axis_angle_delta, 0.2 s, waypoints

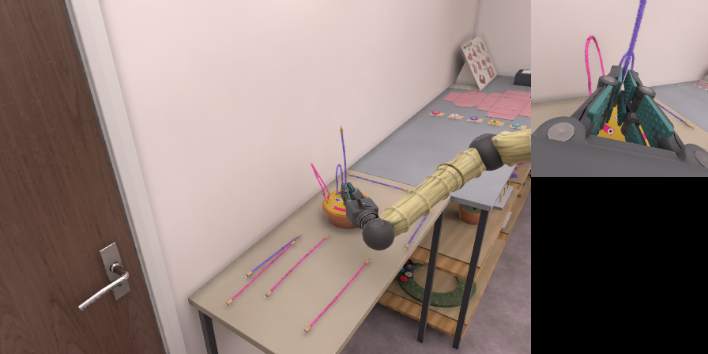R 800 -161 161, 75 -66 2, -66 -75 -1, 7. Base. Camera 281 865 847, 56 -68 -48, -79 -61 -8

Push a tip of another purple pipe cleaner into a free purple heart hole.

position: 1.7 -1.0 -1.3; rotation: -0.71 0.55 -0.43 0.8; gripper: 0.4
base: 0.0 0.0 0.0
